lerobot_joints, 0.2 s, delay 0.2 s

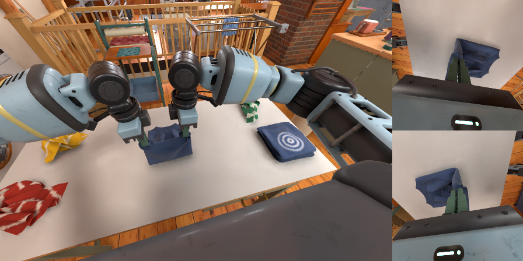R joints 111 24 -81 100 89 -94 -14, 479 -59 956, -2 7 -100, -100 1 2, 3. L joints 113 27 -83 102 90 -93 -14, 477 75 953, -1 -6 -100, 100 1 -1, 4. Torso joints 413. Base. Head -15 50. Camera 185 -20 1314, 62 -17 -77, -26 -97 0
{"right_j1.pos": 111.1, "right_j2.pos": 24.0, "right_j3.pos": -80.7, "right_j4.pos": 100.1, "right_j5.pos": 88.8, "right_j6.pos": -94.3, "right_j7.pos": -14.0, "right_grip.pos": 3, "left_j1.pos": 112.8, "left_j2.pos": 26.7, "left_j3.pos": -83.4, "left_j4.pos": 102.3, "left_j5.pos": 89.5, "left_j6.pos": -92.6, "left_j7.pos": -14.2, "left_grip.pos": 4, "t1.pos": 412.6, "forward.pos": 0.0, "left.pos": 0.0, "turn_left.pos": 0.0, "pan.pos": -14.9, "tilt.pos": 50.0}

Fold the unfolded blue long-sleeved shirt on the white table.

{"right_j1.pos": 110.6, "right_j2.pos": 20.5, "right_j3.pos": -80.8, "right_j4.pos": 87.3, "right_j5.pos": 86.6, "right_j6.pos": -93.2, "right_j7.pos": -23.4, "right_grip.pos": 0, "left_j1.pos": 112.1, "left_j2.pos": 23.0, "left_j3.pos": -83.4, "left_j4.pos": 89.5, "left_j5.pos": 87.8, "left_j6.pos": -92.1, "left_j7.pos": -23.4, "left_grip.pos": 6, "t1.pos": 412.6, "forward.pos": 0.0, "left.pos": 0.0, "turn_left.pos": 0.0, "pan.pos": -14.9, "tilt.pos": 50.0}
